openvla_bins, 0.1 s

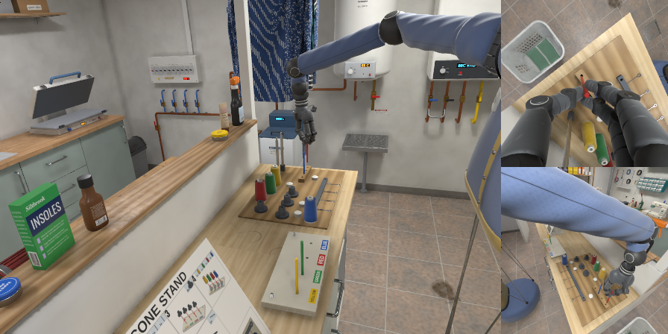R 272 -127 1697, 17 92 36, 48 24 -84, 0, tips 0 -11 176, 15 9 178, -15 3 176. Base. Camera 1600, -7 -92 -39

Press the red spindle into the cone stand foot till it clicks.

126 113 119 128 128 128 0 128 128 128 128 128 128 128 128 128 128 128 128
